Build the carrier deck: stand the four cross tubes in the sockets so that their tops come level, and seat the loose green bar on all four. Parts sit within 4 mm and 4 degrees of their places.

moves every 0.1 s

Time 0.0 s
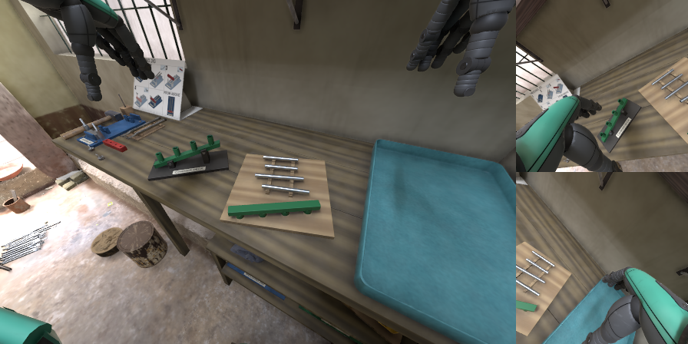C542 R559515316500600499521501598096t515488623i521606624m504606625r487607622l472604602e610522260 L444518333499600500479500402096t515512623i521394624m504394625r487393622l472396602e382520270

hold
B500502500
B499508499
B498517497
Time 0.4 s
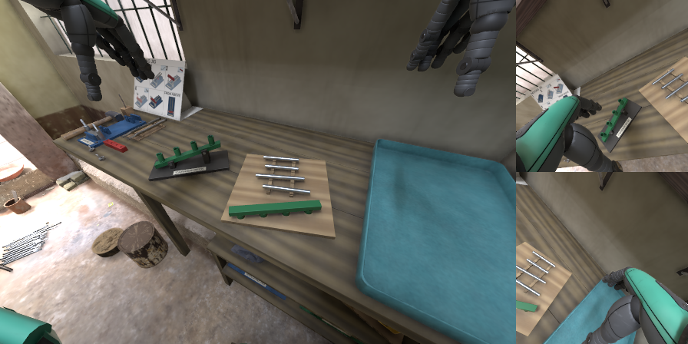C541 R557517316499600499521501598096t515488623i521606624m504606625r487607622l472604602e607524260 L441520333499600500479500402096t515512623i521394624m504394625r487393622l472396602e380522270

R497499500 L497500500 B497526496
B496534495
B495541495
B494547494
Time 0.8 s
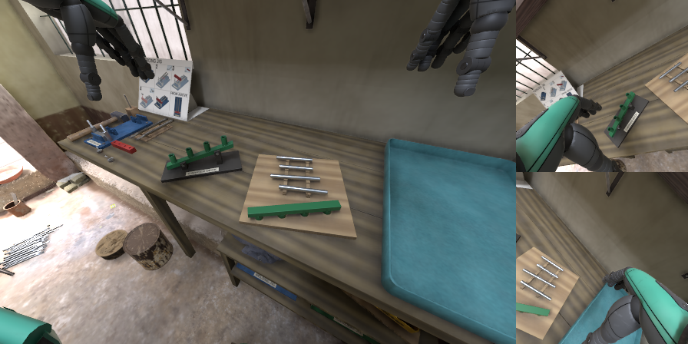C541 R557516315499600499520501598096t515488623i521606624m504606625r487607622l472604602e610523259 L441519332499600500479500402096t515512623i521394624m504394625r487393622l472396602e382521268

B493552493
B493555492
B493557492
B494557492
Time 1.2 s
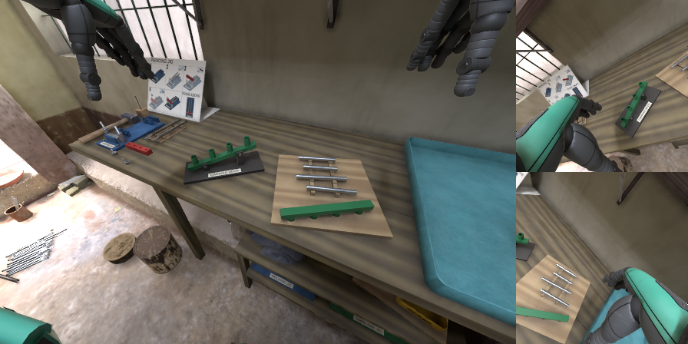C542 R556518315500600499521501598096t515488623i521606624m504606625r487607622l472604602e609525259 L441521333499600500478500402096t515512623i521394624m504394625r487393622l472396602e382523271

B494557492
B494555492
B493552493
B494547493
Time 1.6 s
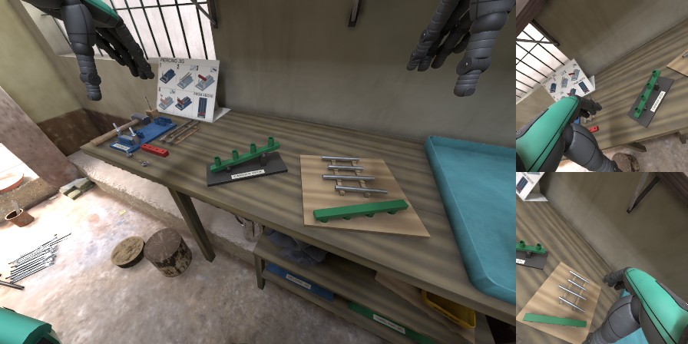C542 R558519312500600499519501598096t515488623i521606624m504606625r487607622l472604602e609526256 L442522328499600500480500402096t515512623i521394624m504394625r487393622l472396602e382524264

B495541494
B496534495
B497526497
B498517498
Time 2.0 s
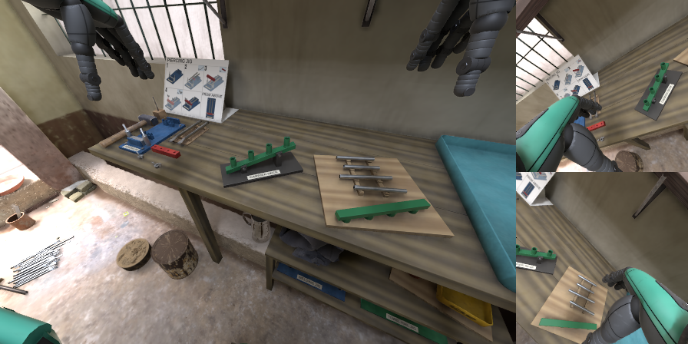C542 R557516314500600499521501598096t515488623i521606624m504606625r487607622l472604602e608523257 L442520331500600500478500402096t515512623i521394624m504394625r487393622l472396602e381521269

B499508499
hold
hold
hold
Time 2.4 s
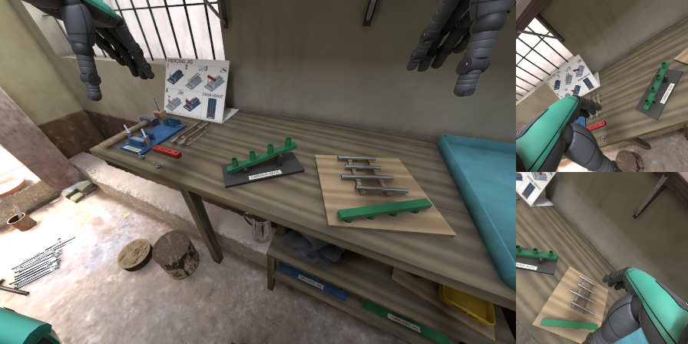C542 R558516313500600499521501598096t515488623i521606624m504606625r487607622l472604602e608523257 L443519331499600500478500402096t515512623i521394624m504394625r487393622l472396602e380521269

hold
hold
hold
hold
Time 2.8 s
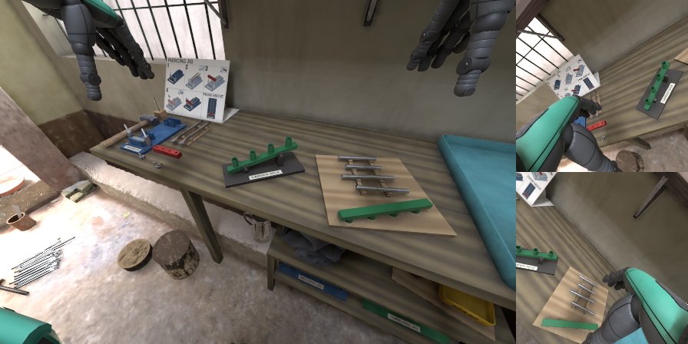C542 R558516315500600499520501598096t515488623i521606624m504606625r487607622l472604602e609523259 L442519332499600500479500402096t515512623i521394624m504394625r487393622l472396602e382521269

hold
hold
Rr500497501
Ri501500500m501500500r500476499l501488505
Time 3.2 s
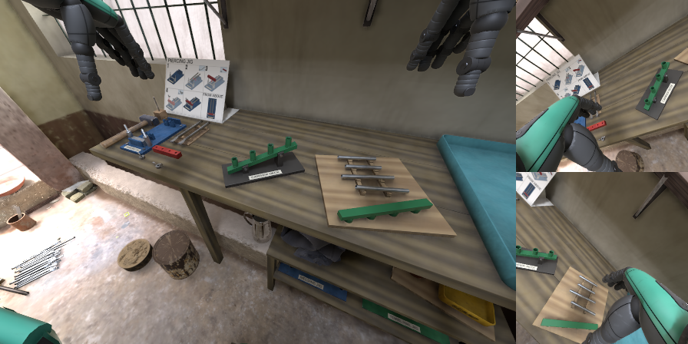C542 R558516315500600499520501598096t515488623i521606624m504606625r487605622l472604602e609523259 L442519332499600500479500402096t515512623i521394624m504394625r487393622l472396602e381521269

Ri502500500m502500500r501442481l505457504
Ri502500500r502440455l507437480
Rr502462451l505450456
Rr501489467l503478458
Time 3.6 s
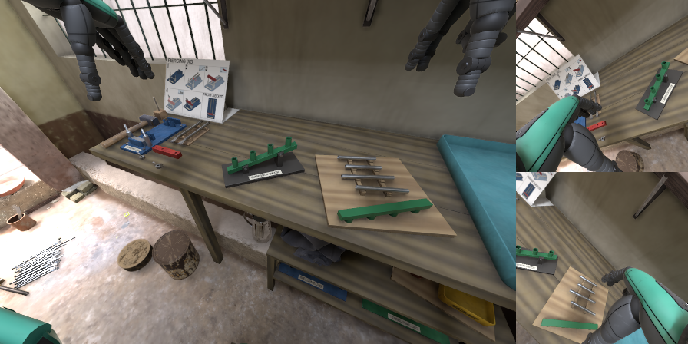C542 R558516315500600499520501598096t515488623i523606624m506606625r489540576l478538575e609523259 L442519332499600500479500402096t515512623i521394624m504394625r487393622l472396602e381521269

Rr501499488
hold
R500501500t500503501i501493501m500496500r500501496l500501495
R501504502t500509501i501488501m500491500l500501496
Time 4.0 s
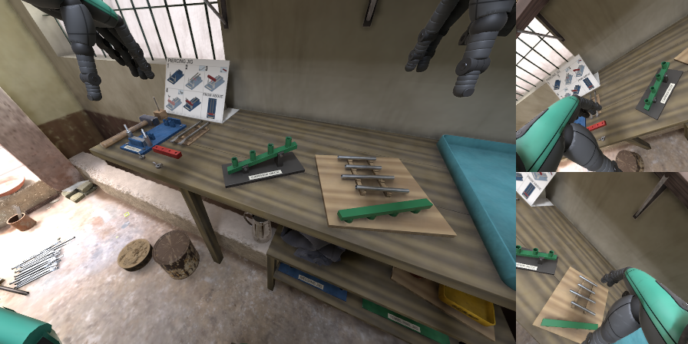C542 R558517315500600499520501598096t515489623i524601625m506604625r490540568l479539561e609523259 L442519332499600500479500402096t515512623i521394624m504394625r487393622l472396602e381521269

R503508505500500499500t500511501i500486501m500488500e506500493
R507516509501499498500t500511500i500488500m500488500r500500499e510496486
R509524513502498498500t500512500i500489500m500488500e513501483
R512533517502498498500t500512500i500489500m500488500e512511486
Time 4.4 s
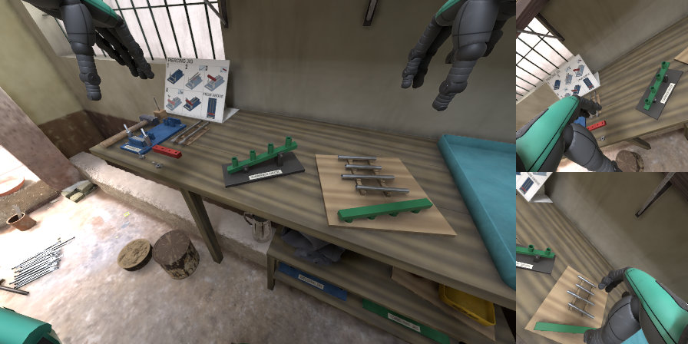C542 R561523319502600500519500598071t515502624i524587626m506590625r490540566l479539559e612523255 L442519332499600500479500402096t515512623i521394624m504394625r487393622l472396602e381521269

R513539521502498498500t500514500i500489500m501488500e510517489
R515543523502498497500t500512500i500488500m501488500e509519490
R515546523502497496500t500511500i500488500m500488500
R515547522503497496500t500510500i500494500m500488500
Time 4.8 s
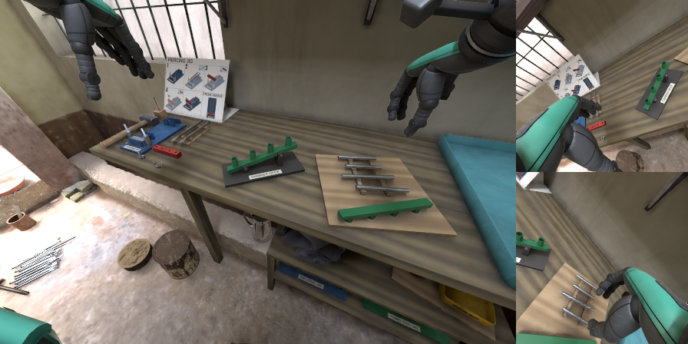C542 R567542329506600503515496599038t515519624i524570626m506573625r490540566l479539559e616530251 L442519332499600500479500402096t515512623i521394624m504394625r487393622l472396602e381521269

R514547522503498497500t500509500i500495500m500495500
R514547522503498497500t500503500m500495500
R514548522503498497500t500503500m500498500
R513548521503497497500t500502499i500497499m500497499r500500499
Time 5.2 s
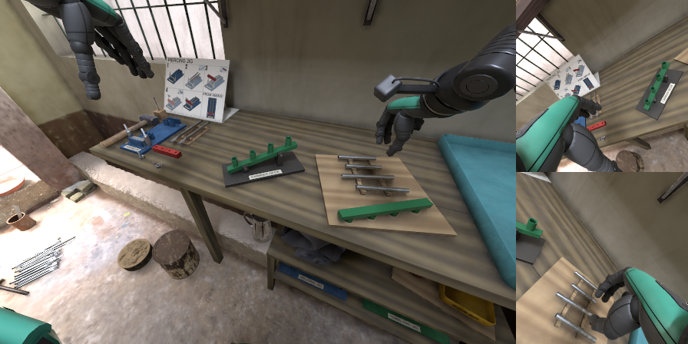C542 R573562338510599507512492599027t515525624i524567626m506567625r490540566l479539559e617539248 L442519331499600500479500402096t515512623i521394624m504394625r487393622l472396602e381521269

R512547519502497497500t499500500i500499500m500499500
R511544516502498497500t500501500i500501500
R509541513502499497500i500501500
R506535510502499498500
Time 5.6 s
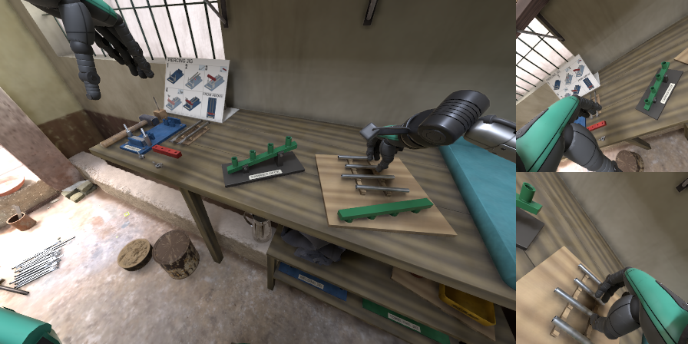C542 R577580345514599509509489599026t515526624i524567625m506567625r490540566l479539559e617546247 L442519331499600500479500402096t515512623i521394624m504394625r487393622l472396602e381521269

R504528507
R502518504
R501510501
R500504500
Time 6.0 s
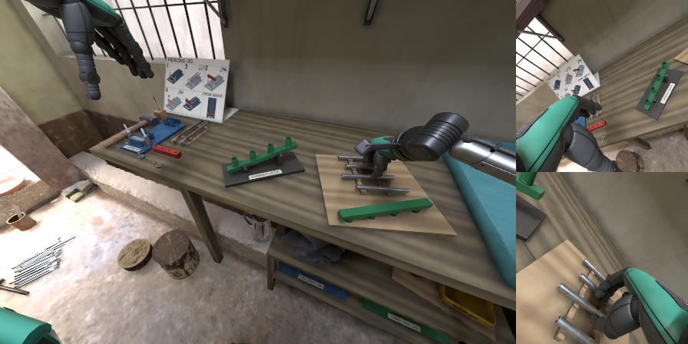C542 R578587346514598510508489599025t515526624i524567625m506567625r490540566l479539559e617549247 L442519331499600500479500402096t515512623i521394624m504394625r487393622l472396602e381521269

R500501500
hold
hold
R501503501
R501506502
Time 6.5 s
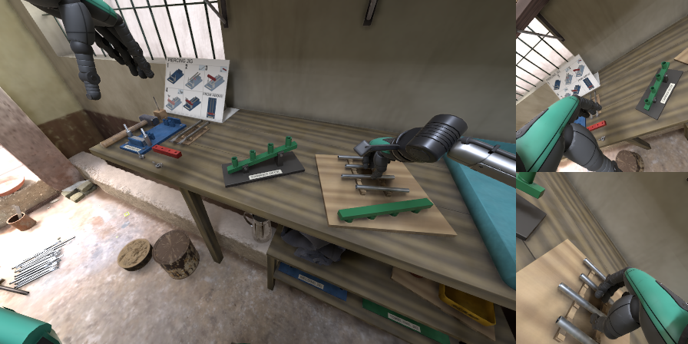C542 R579588347514598510508488599025t515526624i524567625m506567625r490540566l479539559e617549247 L442519331499600500479500402096t515512623i521394624m504394625r487393622l472396602e381521269

R502511502
R503513502
R502512502
R501508501
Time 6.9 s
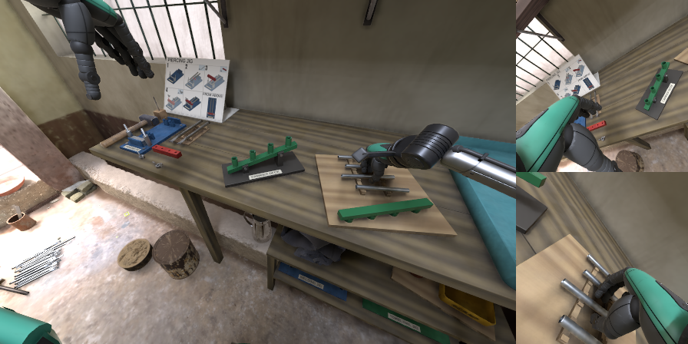C542 R579593348514598510508489599025t515526624i524567625m506567625r490540566l479539559e616551247 L442519331499600500479500402096t515512623i521394624m504394625r487393622l472396602e381521269

hold
R501501500
R500500500
R500500500500499499500t500505500i500496500m500495500
hold
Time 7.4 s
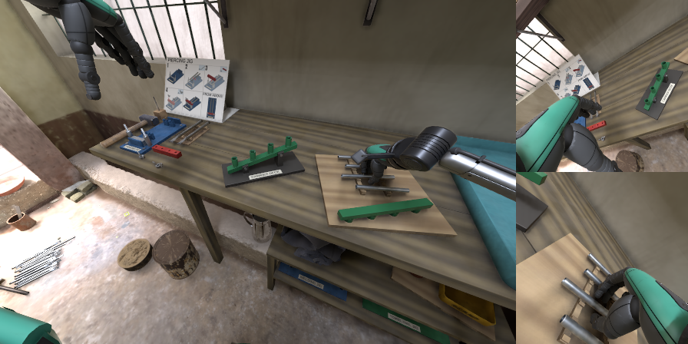C542 R579593348515598510508488599024t515527624i524566625m506566626r490540566l479539559e616551247 L442519331499600500479500402096t515512623i521394624m504394625r487393622l472396602e381521269

Rt500505500i500496500m500494500
Rt500504500i500495500m500494500
Rt500504500m500494500
Rt500504500i500495500m500494500
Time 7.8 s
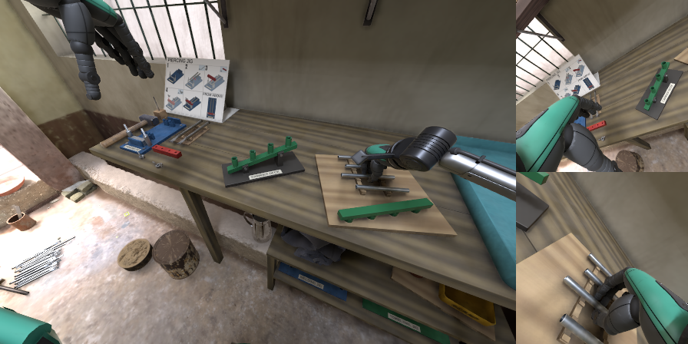C542 R579593348515598510507488599011t515533624i524560625m506558626r490540566l479539559e616551247 L442519331499600500479500402096t515512623i521394624m504394625r487393622l472396602e381521269

Rt500499500i500495500m500499499
Ri500495500
Rt500506498i499499499m500497498
Rt501513496i499498498m499494498r500500498l500500498
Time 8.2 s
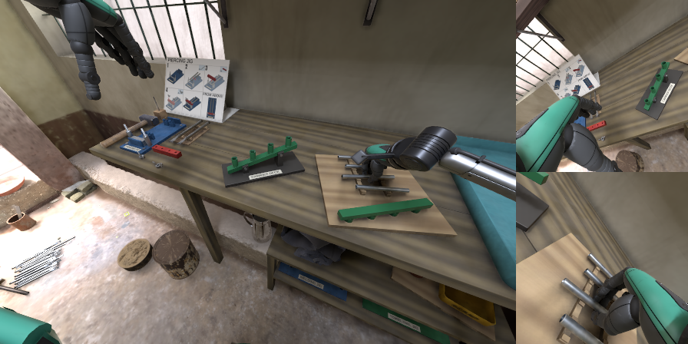C542 R580593348515598510507488599011t515531625i524556626m507557625r490540566l479539559e616551247 L442519331499600500479500402096t515512623i521394624m504394625r487393622l472396602e381521269

Rt502518495i499497498m499492497r500500497
Ri499494498m499492497r500500497l501500497
Rt501515496r500500497
Rm500491497r500500497l501501498
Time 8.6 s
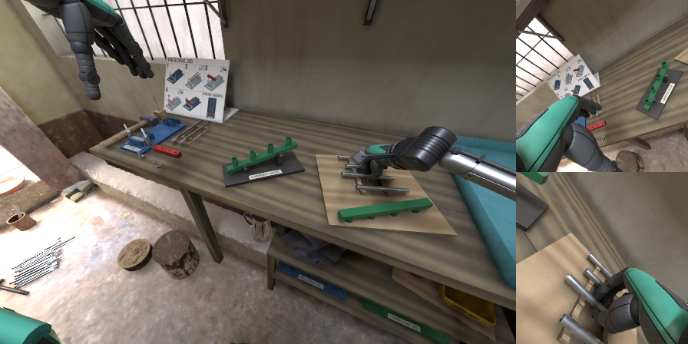C542 R580593348515598510507488599007t516535624i524558625m506556625r490540563l479539557e616551247 L442519331499600500479500402096t515512623i521394624m504394625r487393622l472396602e381521269

Rm500491496r500500497l501501498
Rr500500497l500500498
Rl500500498
R500498500r500501497l500500498
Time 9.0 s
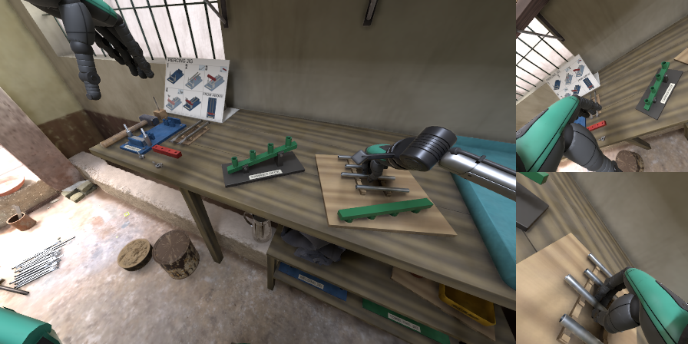C542 R580593348515598510507488599007t516534625i524557625m507556625r490540559l479540554e616551247 L442519331499600500479500402096t515512623i521394624m504394625r487393622l472396602e381521269

R500495500
R498489499501501501500t500515495l500501498
R495483498501501503500
R489477496502502506500r500501499e502492499
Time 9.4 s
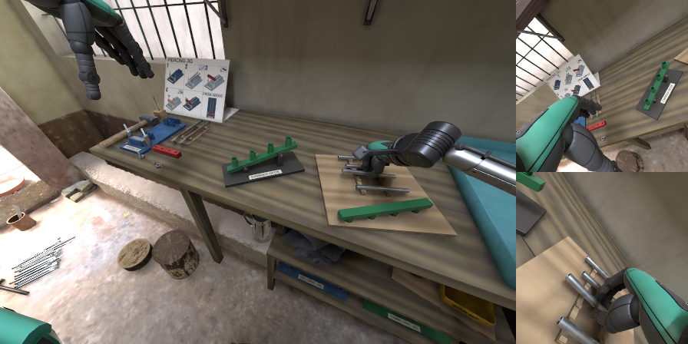C542 R579591348514598511508488599007t516534625i524557625m507556625r490541557l478541552e616550246 L442519331499600500479500402096t515512623i521394624m504394625r487393622l472396602e381521269

R482473494503503509500e503492498
R475472491505504513500e503494497
R469472489506504516500r499502499l500501500
R465472488507505518500
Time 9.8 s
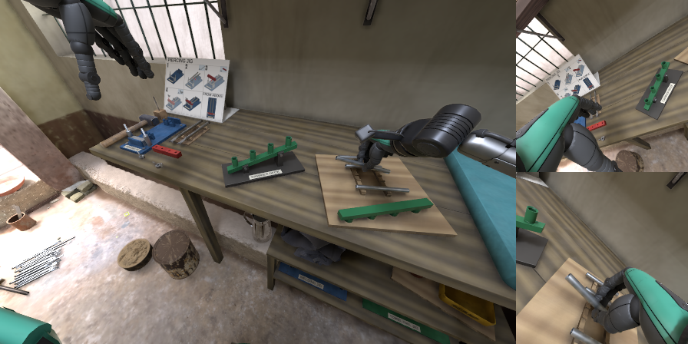C542 R568578344498598517516483597007t516534625i524557625m507556625r490542556l478541551e618548245 L442519331499600500479500402096t515512623i521394624m504394625r487393622l472396602e381521269

R464473487507505518500
R462475489507505519500
R461478492507505519500
R459482496506506519500
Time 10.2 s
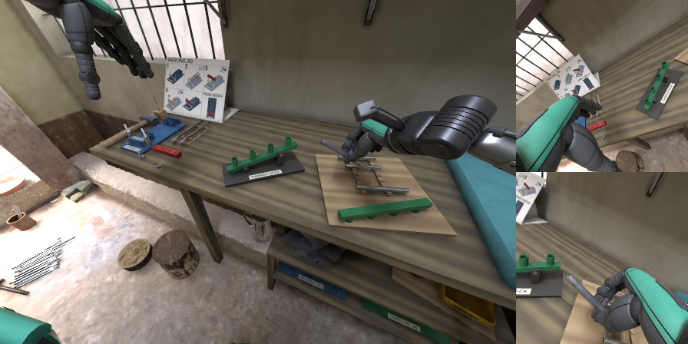C542 R552568341474592528528479594007t516534625i524557625m507556625r490543556l478542551e617550246 L442519331499600500479500402096t515512623i521394624m504394625r487393622l472396602e381521269

R458486499506506518500e490509514
R456490502507505518500e486512516
R455492505507505519500e483516518
R454494506507505519500e479520520
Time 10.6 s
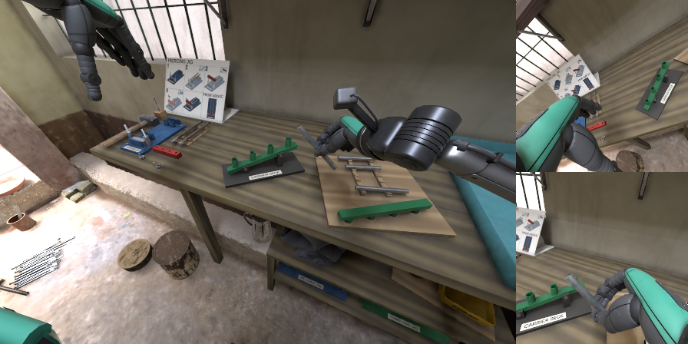C542 R536564341457582538539480590007t516534625i524557625m507556625r490543556l478542551e611555252 L442520332499600500479500402096t515512623i521394624m504394625r487393622l472396602e381521269

R454495506507505518500e475522521
R453494506507506518500e472523520
R453494506507506519500e468523520
R453495506507506519500e466524518
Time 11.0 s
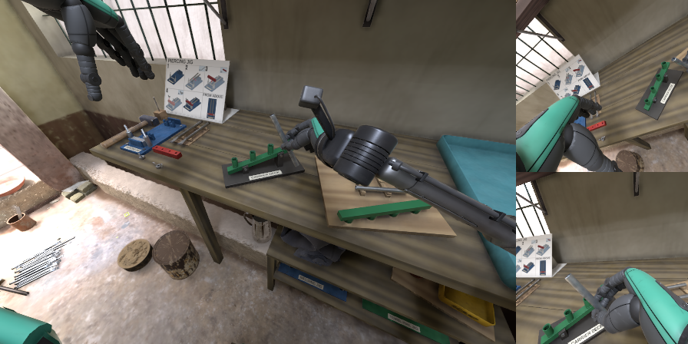C542 R516561345441564549551483584007t516534625i524557625m507556625r490543556l478542551e600564261 L442520332499600500479500402096t515512623i521394624m504394625r487393622l472396602e381522268

R454496506507505518500e463525516
R455496509508505518500e460524514
R457500513508506518500e458523511
R461504518507506518500e458521508
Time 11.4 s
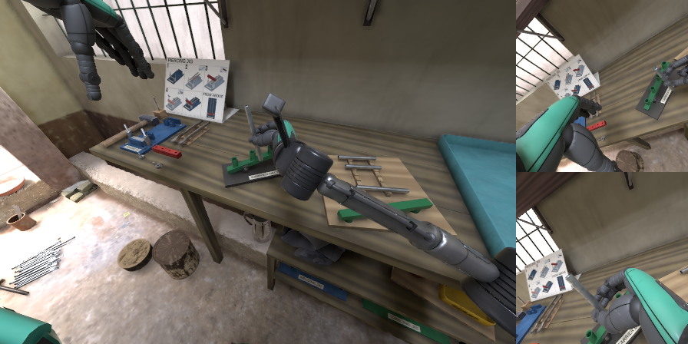C542 R497558349431542559561490578007t516534625i524557625m507556625r490543556l478542551e584573267 L442519332499600500479500402096t515512623i521394624m504394625r487393622l472396602e381521269

R464508523507505518500e458519505
R470511523506504516500e462516502
R477512520505504512500t499514495i499495498m499491495e469512500
R485511514503503508500
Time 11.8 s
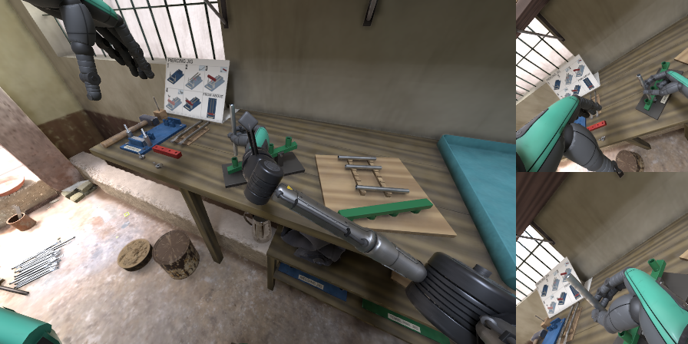C542 R483561358428520567568499573007t516534625i524557625m507556625r490543556l478542551e568580268 L442519332499600500479500402096t515512623i521394624m504394625r487393622l472396602e381521269

R493509507502501504500
R498506502
hold
hold
